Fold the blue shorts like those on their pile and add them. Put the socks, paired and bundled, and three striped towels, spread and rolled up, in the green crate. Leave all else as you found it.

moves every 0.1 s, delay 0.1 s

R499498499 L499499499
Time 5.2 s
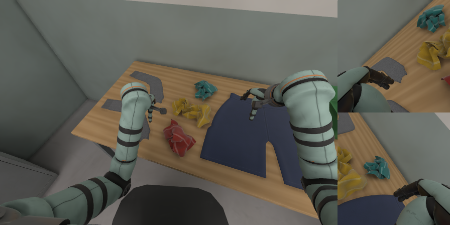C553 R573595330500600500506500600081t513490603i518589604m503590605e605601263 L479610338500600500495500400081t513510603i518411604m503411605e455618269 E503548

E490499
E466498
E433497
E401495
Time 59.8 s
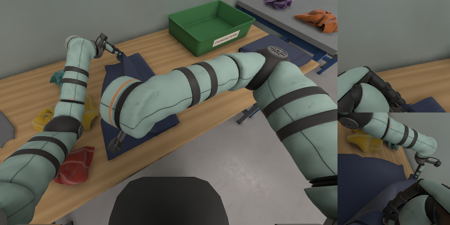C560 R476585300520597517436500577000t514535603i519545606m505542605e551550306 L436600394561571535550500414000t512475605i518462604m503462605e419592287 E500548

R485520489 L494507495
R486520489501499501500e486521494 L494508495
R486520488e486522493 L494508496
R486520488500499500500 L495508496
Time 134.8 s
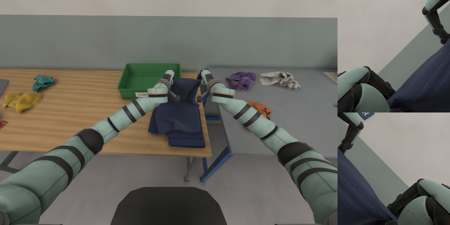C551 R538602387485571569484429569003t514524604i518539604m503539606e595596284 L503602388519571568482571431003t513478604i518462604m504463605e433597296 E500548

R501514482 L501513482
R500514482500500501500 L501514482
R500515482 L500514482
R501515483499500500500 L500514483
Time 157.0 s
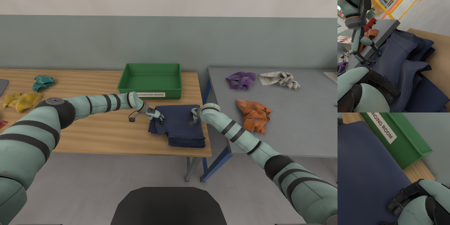C551 R534650358500600500478500598019t513523604i518554605m504556605e588606279 L482651355509600500400509499023t513478604i517443606m503443605e418572307 E500548

Lt500496500m500506500
Lt500495500m500506500
Lt500494500m500506500
Lt500494499m500506499
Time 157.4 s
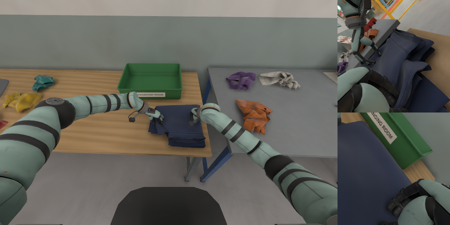C551 R534650358500600500478500598019t513523604i518554605m504556605e588606279 L482651355509600500400509499016t513475605i517443606m503449606e418572307 E500548

Lt500493499m500507499
Lt499493499m500507499
hold
Lt499495500m500506500
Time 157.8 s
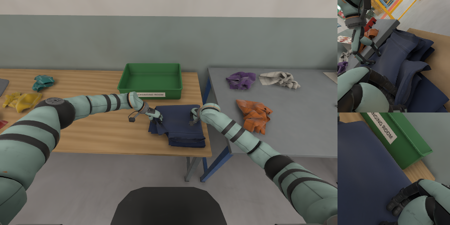C551 R534650358500600500478500598019t513523604i518554605m504556605e588606279 L482651355509600500400509499008t514470605i517445606m503455606e418572307 E500548

Lt500496500m500501500
Lt500495500m500501499
L498501499t500493500
Lt499493499
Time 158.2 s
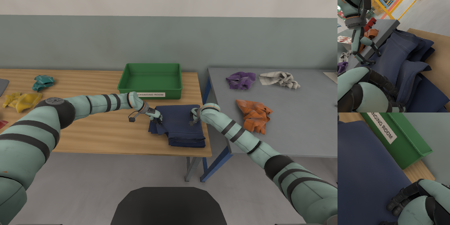C551 R534650358500600500478500598019t513523604i518554605m504556605e588606279 L482651355509600500400509499004t513467605i517446606m503456606e418572307 E500548

Lt500493498i500505499m500504499
Lt501482493i500513497m501509497
Lt503473487i499519493m501513494
Lt503470485i499519492m501514493
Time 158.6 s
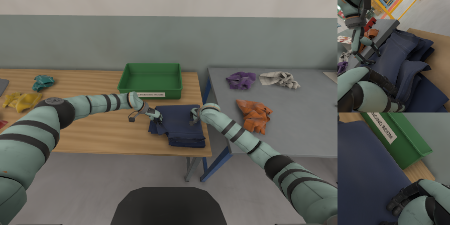C551 R534650358500600500478500598019t513523604i518554605m504556605e588606279 L482651355509600500400509499000t513464605i517447605m503455606e418571307 E500548

hold
L500501498i500515494m500513494
hold
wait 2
L499501498
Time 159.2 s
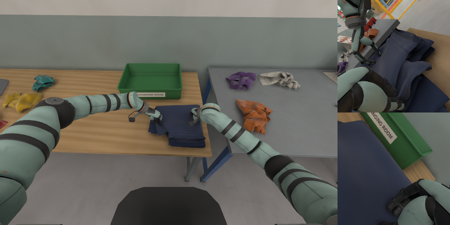C551 R534650358500600500478500598019t513523604i518554605m504556605e588606279 L482651355509600500400509499000t514463605i516451605m505456606e418571307 E500548

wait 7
L498496498500500498500
L497493497500500495500
L496489497500500492500
L494486498500500490500
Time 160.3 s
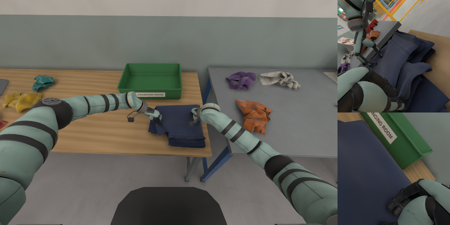C551 R534650358500600500478500598019t513523604i518554605m504556605e588606279 L481649354512599500401512499000t514463605i516451605m505456607e416572306 E500548

L493486498500500487500
L493487498500500486500
L494489498500500488500
L495492499500500491500
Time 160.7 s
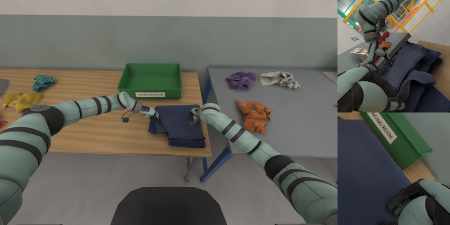C551 R534650358500600500478500598019t513523604i518554605m504556605e588606279 L480644354530596500404530499000t515463605i516451605m505456607e409575302 E500548

hold
hold
hold
hold
L500501498500500502500
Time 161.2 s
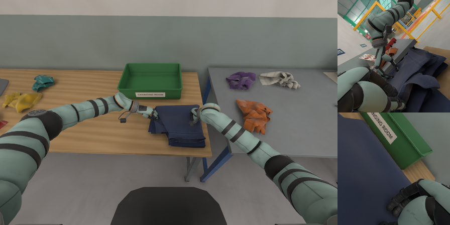C551 R534650358500600500478500598019t513523604i518554605m504555605e588606279 L479642354537593500407537499000t515462605i516451605m505456607e408577301 E500548

L502504497500499505500
L505507497500499508500
L507509497500500509500
L506508497500500508500
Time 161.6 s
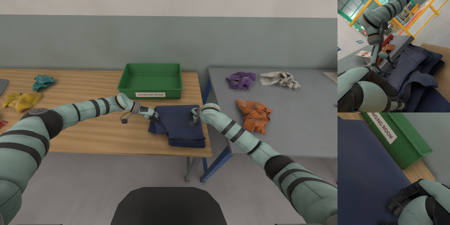C551 R534650358500600500478500598019t513523604i518554605m504555605e588606279 L480645353531595501405531498000t515462605i516451605m505457607e409576302 E500548

L504505498500500506500
hold
hold
hold
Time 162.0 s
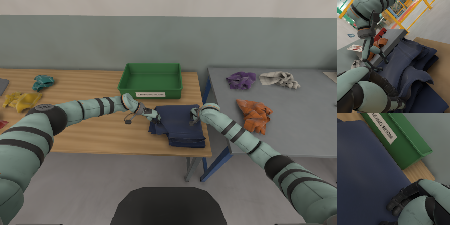C551 R534650358500600500478500598019t513523604i518554605m504555605e588606279 L481648353523597500403523498000t515462605i516451605m505457607e412575304 E500548

Lt501475488i501513494m499510494
Lt499493496i501503498m499499498
Lt498514499i501491500m499485499
Lt497522500i501487501m499482499
Lt497525499i501486501m499481499
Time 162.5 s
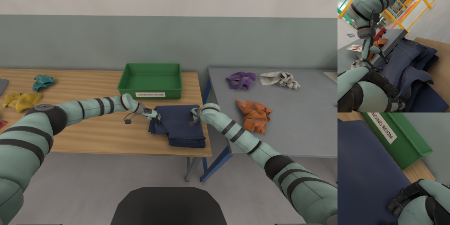C551 R534650358500600500478500598019t513523604i518554605m504555605e588606279 L481648353523597500403523498000t515463604i517449604m504454605e412575304 E500548

Lt499515500i501492501m499491500
Lt500505500i500498500m500497500
hold
hold
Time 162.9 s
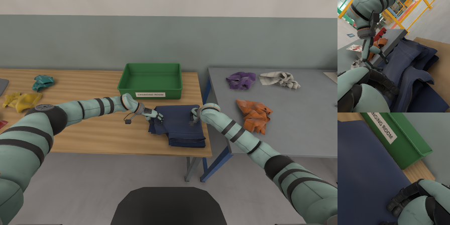C551 R534650358500600500478500598019t513523604i518554605m504555605e588606279 L481648353523597500403523499036t512485604i518437605m503437605e412575304 E500548

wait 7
L501500499
L501503498
L501504498
L501503498
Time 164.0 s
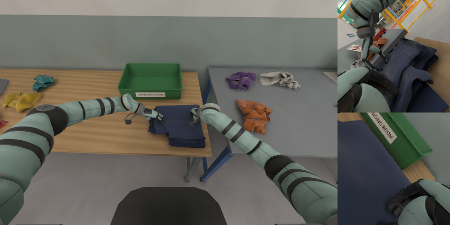C551 R534650358500600500478500598019t513523604i518554605m504555605e588606279 L481649353523597500403523498035t512484605i518437605m503437605e412575304 E500548

hold
L500499498500501501500
hold
L500499499500500500500
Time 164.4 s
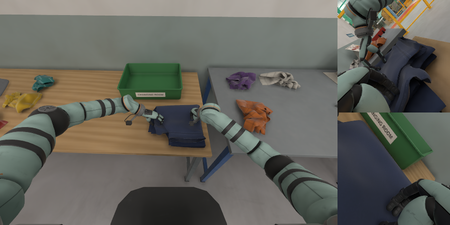C551 R534650358500600500478500598019t513523604i518554605m504555605e588606279 L482650352522597500403522499035t512484605i518437605m503437605e413576304 E500548

L500500499
hold
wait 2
L501500499t500493500i500505500m500505500
L502500499
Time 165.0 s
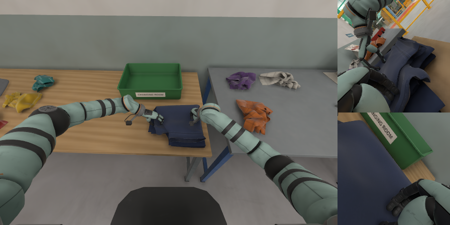C551 R534650358500600500478500598019t513523604i518554605m504555605e588606279 L482650352522597500403522499034t512484605i518437605m503437605e413576304 E500548

L502501499i500505500m500505500
Lt500494500i500505500m500505500
L501500499i500505500m500505500
L501500499t500496500i500505500m500505500
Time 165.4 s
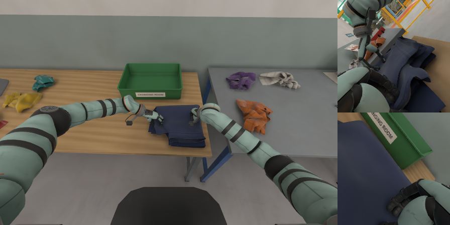C551 R534650358500600500478500598019t513523604i518554605m504555605e588606279 L482651353522597500403522499022t513477605i517442605m504443605e413577304 E500548

L502500499t500495500i500506500m500505500
L502501498t500495500i500506500m500505500
Lt500495500i500506500m500505500
L501501499t500494500i500507500m500505500
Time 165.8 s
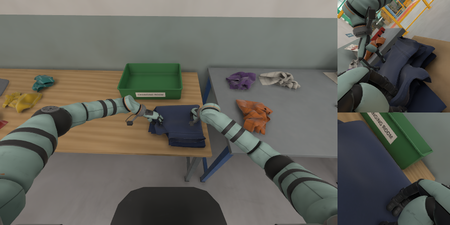C551 R534650358500600500478500598019t513523604i518554605m504555605e588606279 L483651353522597500403522499012t513472605i518447606m504449605e414577304 E500548

Lt500494500i500508499m500506500
L501502499t500493500i500508499m500506500
Lt500492499i500504498m500506499
Lt500496499m500507499
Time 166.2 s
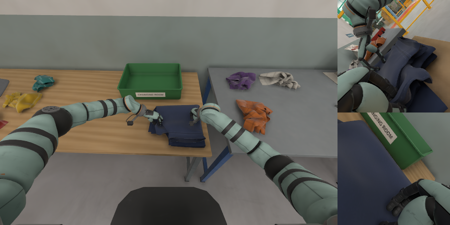C551 R534650358500600500478500598019t513523604i518554605m504555605e588606279 L483651353523597500403523499005t513469606i518451607m503453606e414577304 E500548

Lt500493498i500506498m500503498
Lt501484494i499513496m501506496
Lt502474489i499518493m501509495
Lt503469484i498522490m501511494
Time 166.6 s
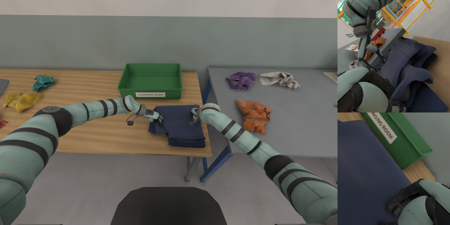C551 R534650358500600500478500598019t513523604i518554605m504555605e588606279 L483651353523597500403523499000t514467606i518453606m503455606e414577304 E500548

Lt503470485
hold
hold
hold
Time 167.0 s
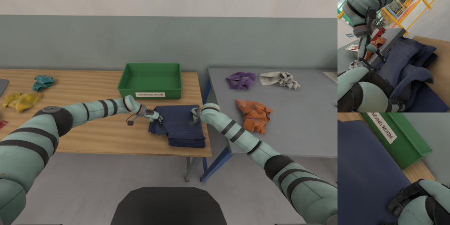C551 R534650358500600500478500598019t513523604i518554605m504555605e588606279 L483651353523597500403523499000t514464605i518453606m505456605e414577304 E500548

hold
L497499497500500499500
L495495497500500498500
L494490498500500496500
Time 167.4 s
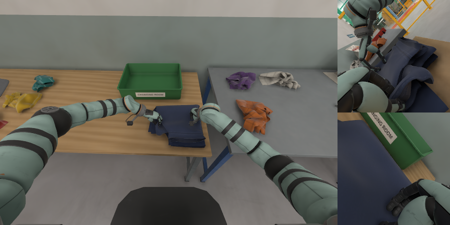C551 R534650358500600500478500598019t513523604i518554605m504555605e588606279 L483650353524597500403524499000t515464605i518453606m505456605e413577304 E500548

L492486499500500493500
Rt499499500 L490485499500500490500
L490486499500500488500m499509495
L492488500500499490500
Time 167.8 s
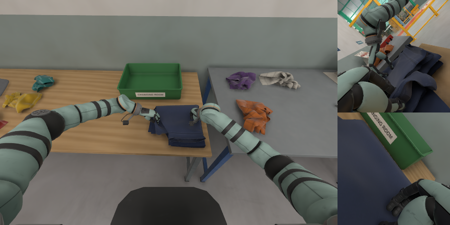C551 R534650358500600500478500598019t514523604i518554605m504555605e588606279 L480645352535594500406535499000t515463605i518452607m505456605e409578301 E500548

L494491499500500493500
R501499499
L498497499
hold
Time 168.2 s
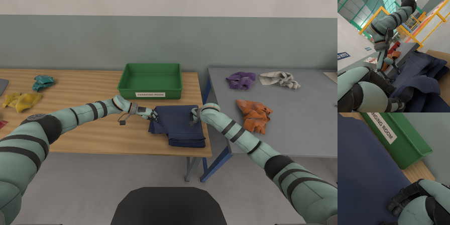C551 R534649358500600500478500598019t513523604i518554605m504555605e588606279 L479642353543590500410543499000t515462604i518451607m504457605e406580299 E500548

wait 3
Lt501475486
hold
hold
L498498499501500500500
hold
L499498499500500500500
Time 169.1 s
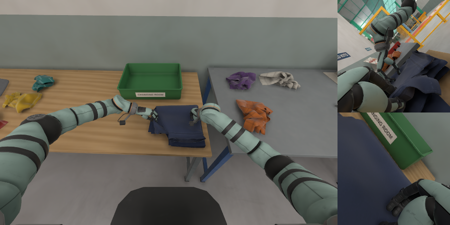C551 R534649358500600500478500598019t513523604i518554605m504555605e588606279 L479642353543590500410543499000t515461604i518451607m504457605e406580299 E500548

hold
L500498499
L503500498
L507501497500500501500
L510503497
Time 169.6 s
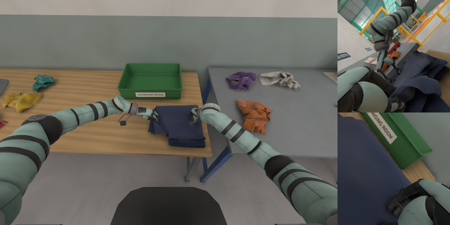C551 R534649358500600500478500598019t513523604i518554605m504555605e588606279 L480643352543590500410543499000t515461604i518451607m504457605e407580299 E500548

L512504496500500502500
L511503496501500502500
L508502496501500502500
L506504496500500503500
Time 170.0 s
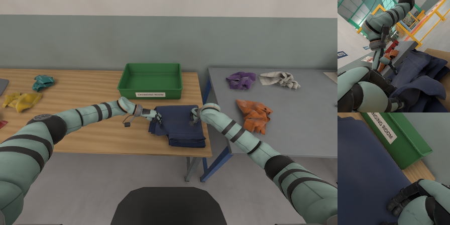C551 R534649358500600500478500598019t513523604i518554605m504555605e588606279 L484645351541591501409541499000t515461604i518451607m504457605e409581300 E500548

L504505497
L502503498500500502500
L500500499
hold
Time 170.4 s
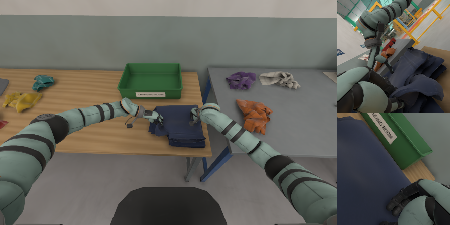C551 R534649358500600500478500598019t513523604i518554605m504555605e588606279 L486647350538593501407538499000t515461604i518451607m504457605e411581300 E500548

hold
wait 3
L501500499
hold
hold
